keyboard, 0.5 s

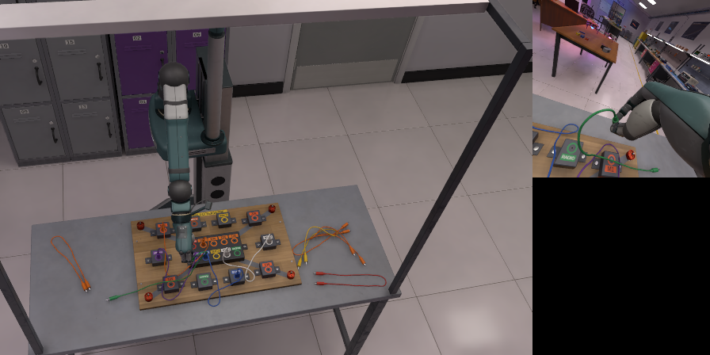R -86 1640 983, 19 97 -14, -8 -13 -99, 1, tips 13 35 124, 16 57 125, 6 45 65. Base. Camera 1846, 8 77 63, 100 -10 0

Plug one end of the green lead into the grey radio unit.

> d25 f33 w9 i2 e13 l15 x1
